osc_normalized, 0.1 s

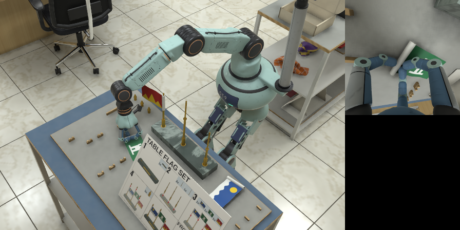R 641 -36 857, 5 22 -97, 26 94 22, 10, tips 0 -22 132, 8 5 131, -7 5 130. Base. Camera 1191 853 2137, -45 -51 -73, -76 65 2

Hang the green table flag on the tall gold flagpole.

[0.000, 0.000, 0.000, 0.000, 0.000, 0.000, 0.89, 0.000, 0.000, 0.000, -0.006, 0.002, 0.000, 0.006, 0.002, 0.000, 0.000, 0.000, 0.000]
